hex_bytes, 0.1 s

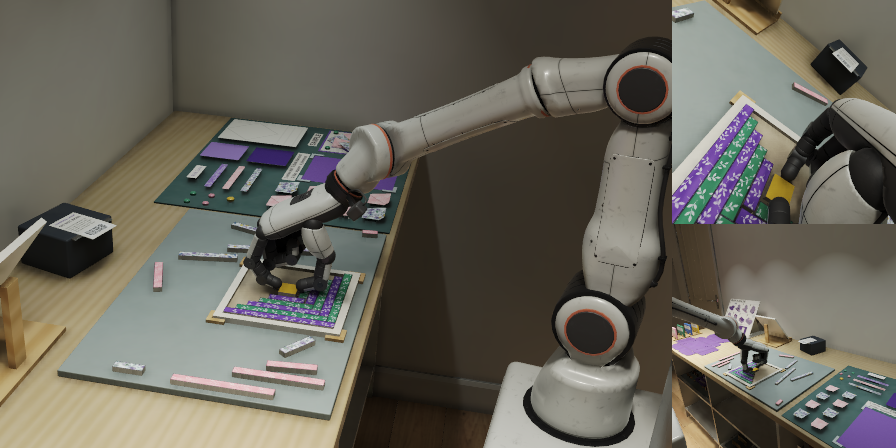R -38 756 1318, 0 100 0, -98 0 18, 12, tips 24 42 155, 25 86 157, 9 64 89, -14 61 80, -31 59 73. Base. Camera 782, 2 43 90, 100 -6 0

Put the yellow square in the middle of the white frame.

8047F4800800800800FFF800800800800800800800800800800800800800800800800800800
